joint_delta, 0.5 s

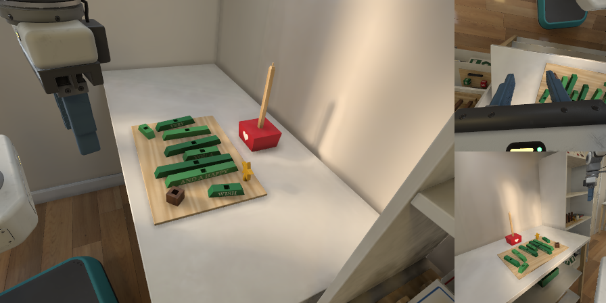R joints 56 -3 112 0 72 -56, 273 -313 349, 0 0 -100, 0 100 0, 50. Torso joints 481. Base. Camera 235 -608 529, 54 58 -61, 77 -63 9

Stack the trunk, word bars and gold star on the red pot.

R502502498500501498500 B556495444
